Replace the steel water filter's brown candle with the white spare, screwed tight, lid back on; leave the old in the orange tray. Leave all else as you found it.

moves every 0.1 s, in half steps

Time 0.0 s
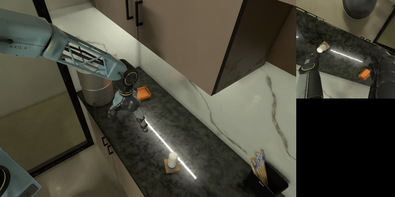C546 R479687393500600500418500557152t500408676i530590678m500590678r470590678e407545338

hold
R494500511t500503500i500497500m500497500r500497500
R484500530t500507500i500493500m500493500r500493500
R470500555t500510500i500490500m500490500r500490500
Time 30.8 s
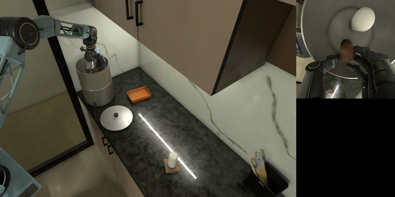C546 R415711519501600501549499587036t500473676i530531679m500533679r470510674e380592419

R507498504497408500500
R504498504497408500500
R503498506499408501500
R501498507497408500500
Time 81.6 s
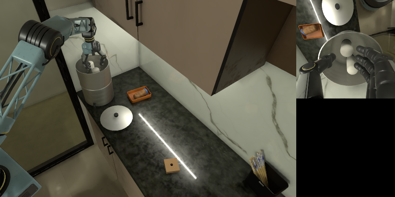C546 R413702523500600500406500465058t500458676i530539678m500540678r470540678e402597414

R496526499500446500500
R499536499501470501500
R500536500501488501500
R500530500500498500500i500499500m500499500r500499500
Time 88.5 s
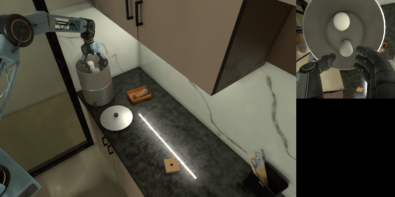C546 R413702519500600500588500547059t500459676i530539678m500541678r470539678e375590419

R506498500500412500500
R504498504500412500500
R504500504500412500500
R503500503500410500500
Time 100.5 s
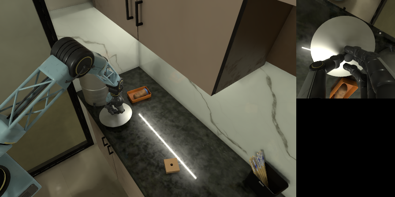C546 R447763473492599506418490557023t500485673i530504672m500531680r470503672e433605399

R501468499
R499460496
R500438494
R500412492e482438473
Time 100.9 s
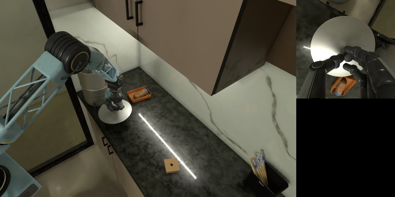C546 R447753472492599506418490557023t500485673i530504672m500531680r470502672e431598396

R500396492
R499388493
R497386492t500520491m500464487
R496384496
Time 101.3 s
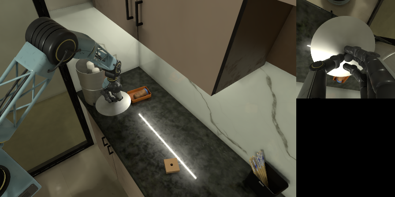C546 R447729470492599506419490557023t500485673i530504672m500531680r470502672e426582387

R494384497
R493384501
R490384507
R486386514
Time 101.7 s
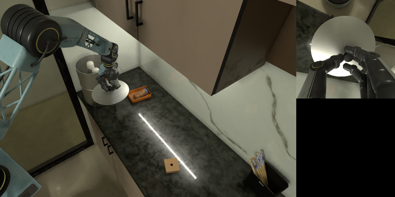C546 R445704471492599506419490557023t500485674i530504672m500531680r470502672e419570378

R480392523
R472412537
R463436551
R455460571
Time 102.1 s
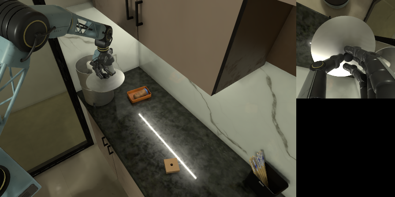C546 R438687480491599506419490557023t500485674i530504672m500531680r470502672e413564377

R446478585
R441490593
R439496595t500519492i500499501m500463486
R441498596
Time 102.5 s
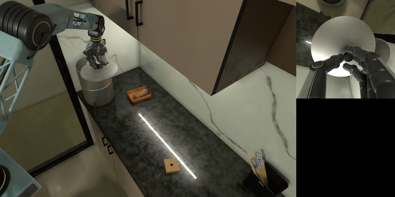C546 R425685500491599505419490557023t500484674i530503672m500531680r470502672e408571390

R441498596
R442500598
R442502595t500521490i500499499m500463485r500499500
R448506586
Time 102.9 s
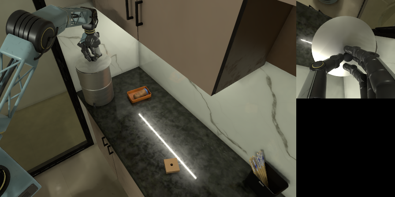C546 R413685521491599505419490557023t500484674i530502672m500530680r470502672e402584405

R456510572
R472522545
R486530523
R497520506
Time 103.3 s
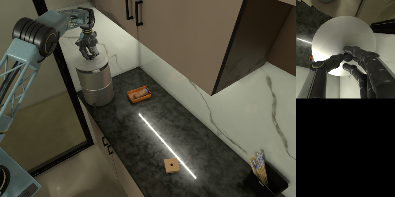C546 R407691530491599505419490557023t500484674i530502672m500530680r470502672e398594414

R500506500
hold
hold
hold
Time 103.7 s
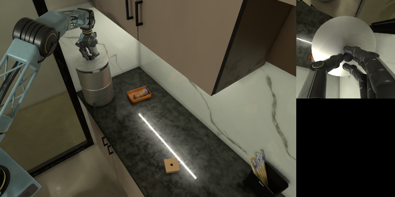C546 R407691530491599506418490557023t500484674i530502672m500530680r470501672e398594414

Rt500520491m500462485
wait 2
R503506500
R501512501
R500516500
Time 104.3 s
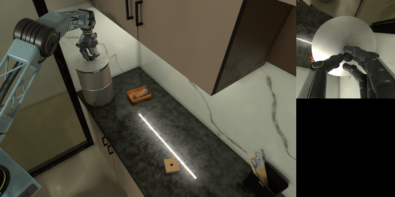C546 R408692530491599506418490557023t500484675i530502672m500530680r470501672e398595415

R500514500
R501512499
R501512499
hold
